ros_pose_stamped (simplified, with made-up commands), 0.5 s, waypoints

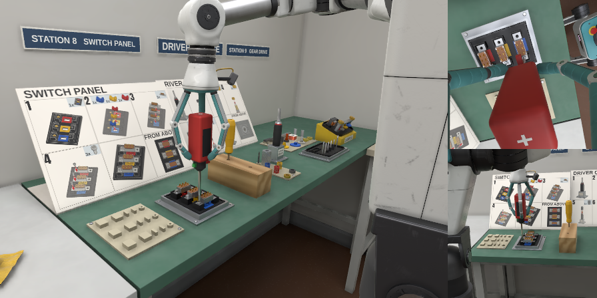R 441 -187 156, 0 1 -100, -57 82 0, 42, tips 0 -28 199, 25 13 199, -23 14 199. Camera 32 340 377, 52 -80 -30, -83 -55 4
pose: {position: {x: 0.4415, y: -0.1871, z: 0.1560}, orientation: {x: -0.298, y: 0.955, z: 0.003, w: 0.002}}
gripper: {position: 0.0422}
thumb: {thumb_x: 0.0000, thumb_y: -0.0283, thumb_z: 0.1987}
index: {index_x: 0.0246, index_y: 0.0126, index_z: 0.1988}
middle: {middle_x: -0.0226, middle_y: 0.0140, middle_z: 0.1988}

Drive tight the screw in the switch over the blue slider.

pose: {position: {x: 0.4413, y: -0.1875, z: 0.1568}, orientation: {x: -0.297, y: 0.955, z: 0.004, w: 0.002}}
gripper: {position: 0.0274}
thumb: {thumb_x: 0.0000, thumb_y: -0.0054, thumb_z: 0.1923}
index: {index_x: -0.0044, index_y: -0.0022, index_z: 0.1888}
middle: {middle_x: 0.0024, middle_y: -0.0051, middle_z: 0.1886}
